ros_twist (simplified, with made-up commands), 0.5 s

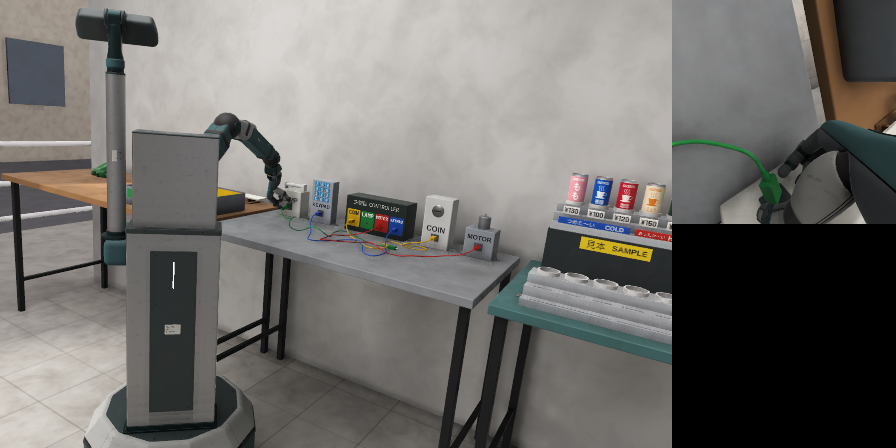R 585 -426 854, 2 -75 -67, 55 57 -61, 21, tips 16 21 124, 15 72 126, 6 43 73. Base. Camera -1644 -107 1293, 95 -24 -22, -22 -97 9

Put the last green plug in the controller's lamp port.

twist: {linear: {x: -0.025, y: 0.064, z: 0.066}, angular: {x: 0.04, y: -0.09, z: -0.12}}
gripper: {position: 0.021}
thumb: {thumb_x: 0.000, thumb_y: 0.000, thumb_z: 0.000}
index: {index_x: 0.000, index_y: 0.000, index_z: 0.000}
middle: {middle_x: 0.000, middle_y: 0.000, middle_z: 0.000}
cmd_vel: {linear: {x: 0.000, y: 0.000}, angular: {z: 0.000}}
